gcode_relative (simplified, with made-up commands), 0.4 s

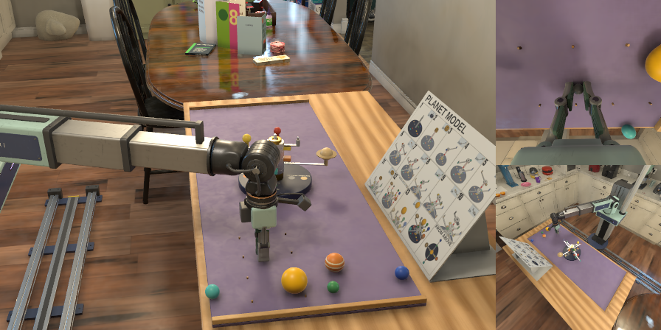R 764 -294 25, 0 0 -100, 0 -100 0, 17. Camera 594 -1371 819, 12 88 -47, 99 -14 -2

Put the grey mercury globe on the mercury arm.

G91 G1 X2.6 Y5.1 Z22.5 A0.0 B0.0 C0.0 S0.0
